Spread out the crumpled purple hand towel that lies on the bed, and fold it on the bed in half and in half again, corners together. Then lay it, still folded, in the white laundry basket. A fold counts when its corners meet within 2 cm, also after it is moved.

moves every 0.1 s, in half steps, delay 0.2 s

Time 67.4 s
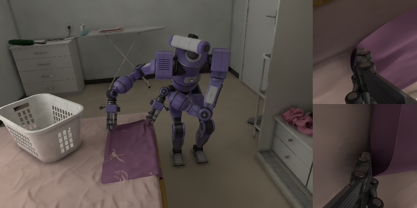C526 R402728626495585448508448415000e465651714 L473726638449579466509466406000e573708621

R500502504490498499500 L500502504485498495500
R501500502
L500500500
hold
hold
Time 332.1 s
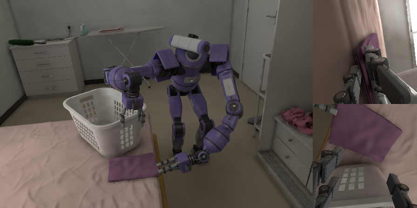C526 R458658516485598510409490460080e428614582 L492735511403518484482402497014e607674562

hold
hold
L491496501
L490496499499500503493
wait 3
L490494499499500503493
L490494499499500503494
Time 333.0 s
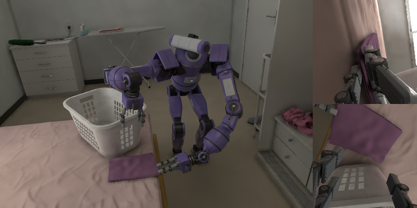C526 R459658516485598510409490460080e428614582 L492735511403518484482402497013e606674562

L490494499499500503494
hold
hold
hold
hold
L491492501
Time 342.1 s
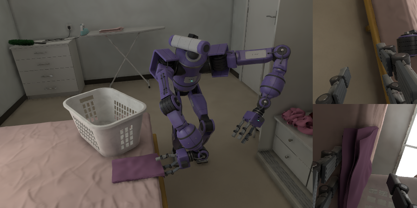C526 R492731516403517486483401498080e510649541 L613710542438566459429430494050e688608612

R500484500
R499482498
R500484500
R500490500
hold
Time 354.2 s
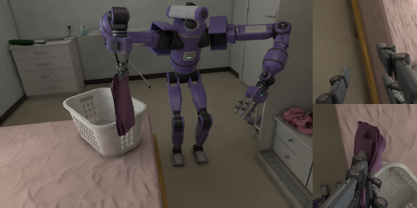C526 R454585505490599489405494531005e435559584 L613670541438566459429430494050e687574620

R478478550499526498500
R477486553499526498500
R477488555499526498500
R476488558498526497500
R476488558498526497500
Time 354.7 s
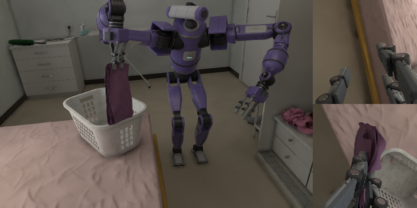C526 R448579519488599489415495553005e427555596 L613670541438566459429430494050e687574620

R478490554501524497500
R487494533501514497500
hold
hold
hold
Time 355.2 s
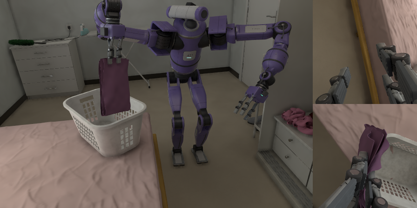C526 R443577530488599490424498566005e423553607 L613670542438566459429430494050e687574620

hold
hold
hold
hold
hold
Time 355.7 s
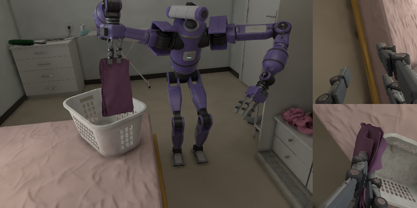C526 R443577530488599490424498565005e423553607 L613670542438566459429430494050e687574620

hold
hold
hold
hold
hold
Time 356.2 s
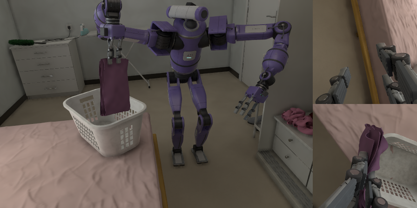C526 R443577530488599490424498565005e423553607 L613670542438566459429430494050e687574620

hold
R501502502
hold
R501504502500502500500
hold
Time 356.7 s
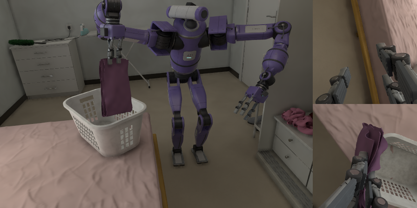C526 R444577530488599490424498565005e423553607 L613670542438566459429430494050e687574620

R500504500
R501504502e497508499
R501506502e498512497
R501508502e498506501
R501504502501502497500e498504501
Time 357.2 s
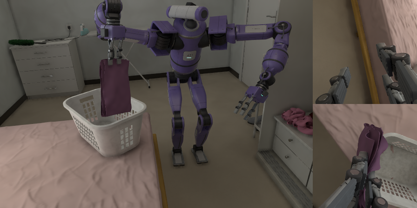C526 R444579530488599490425498566005e423554607 L613670542438566458429430494050e687574620

R500504504e498504501
R499508505e497510502
R499508503e498506504
R500508504e498506504
R500506504501502497500e498506504
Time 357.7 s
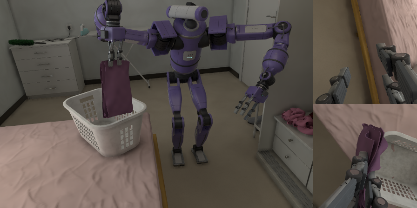C526 R444581531489599490425498566005e422555608 L613670542438566459429430494050e687574620

R499506505e496510505
R497506506e496508505
R498508508500502500500e497504506
R498506508500504500500e497504506
R498506508e496510505
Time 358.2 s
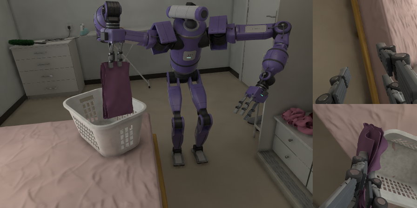C526 R443582533490599491426499567005e421557609 L613670542438566459429430494050e687574620

R499506510501502497500
R497506511e496504509
R497504511502502499500e495504512
R497504511500504500500e495504512
R497502511e496498514
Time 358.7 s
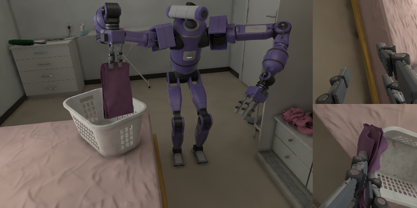C526 R443584535491599491427500569005e420559611 L613670542438566459429430494050e687574620

R495502512502502499500e496500514
R495500512502502499500e497500511
R497500511499504498500e497498511
R497500511e496498514
R495500512500502500500e497498511
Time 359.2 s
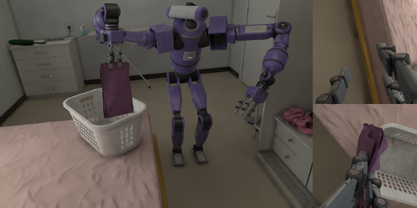C526 R442584538492599491429500571005e419559615 L613670542438566459429430494050e687574620

R495498512500504500500e497496511
R497496511e498492513
R497496511e499494510
R497496511502502499500e500494507
R497494511500504500500e499494510
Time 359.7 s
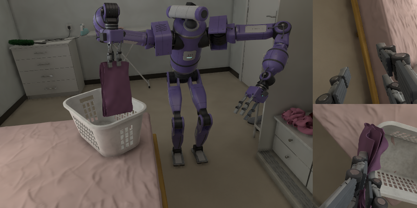C526 R441584542492599491431501572005e418558618 L613670542438566459429430494050e687574620

R498494508e499494510
R498494508500504500500e500494507
R498492508e500492507
R498492508e500492507
R500494507498502501500e500494507
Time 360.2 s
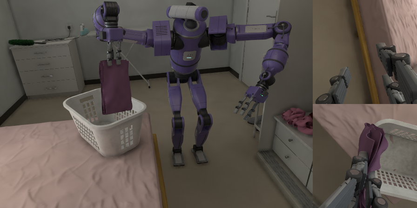C526 R440582544492599491433501574005e418557621 L613670542438566459429430494050e687574620

R500494507e501490506
R499492505501502502500e501490506
R500492504e502490503
R500494504500502500500
R500494504
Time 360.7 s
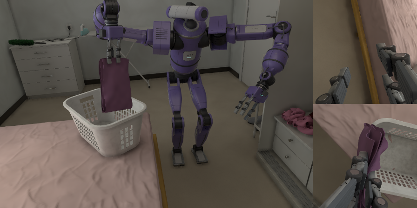C526 R440580546491599491434500575005e418554622 L613670542438566459429430494050e687574620

R500494504498502501500
R501494502e502490503
R501494502e502488503
R501496502e501494502
R501496502500502500500e501496502
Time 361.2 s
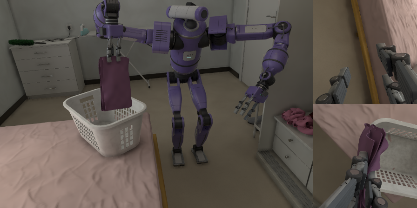C526 R440579547490599491434500575005e418553623 L613670542438566459429430494050e687574620

R499498503e501496502
Re501496502
R500496500
hold
hold
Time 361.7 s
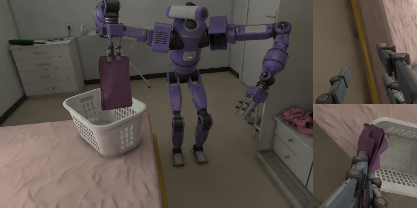C526 R440578547490599491435500576005e419552624 L613670542438566459429430494050e687574620

hold
hold
hold
R498500504
R487506521
R472514539502500499500
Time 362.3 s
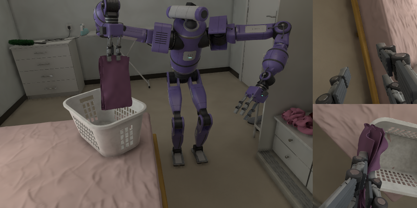C526 R440578547490599491435500576005e418552624 L613670542438566459429430494050e687574620

R465516548502500496500
R465516548504500495500
R467518547
R467520547503502498500
R470524543504502495500
